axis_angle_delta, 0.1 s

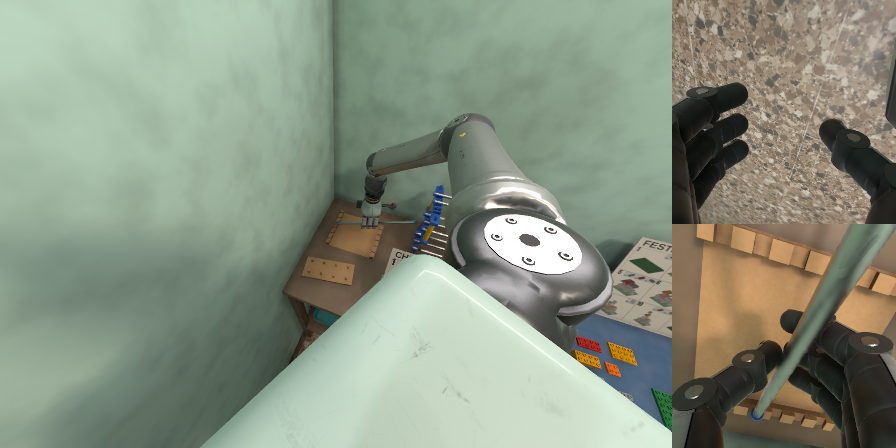R 467 -548 865, 1 1 -100, -74 67 0, 0, tips 0 -10 145, 23 7 147, 0 7 147, -23 8 147. L -193 315 524, -32 25 -91, 50 -77 -39, 50, tips 0 34 145, 23 -33 147, 0 -33 147, -23 -33 147. Base. Head -41 52. Camera 109 -52 1615, 47 -41 -78, -66 -75 0

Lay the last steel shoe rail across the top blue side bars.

right position: -0.3 -0.1 -0.8; rotation: 0.04 0.04 -1.00 1.5; gripper: 0.0; thumb: 0.0 0.0 0.0; index: 0.0 0.0 0.0; middle: 0.0 0.0 -0.1; ring: 0.0 -0.1 0.0
left position: 0.0 0.0 0.0; rotation: -0.99 -0.17 0.01 0.1; gripper: 5.0; thumb: 0.0 0.0 0.0; index: 0.0 0.0 0.0; middle: 0.0 0.0 0.0; ring: 0.0 0.0 0.0
base: 0.0 0.0 0.0
head: 0.1 0.0
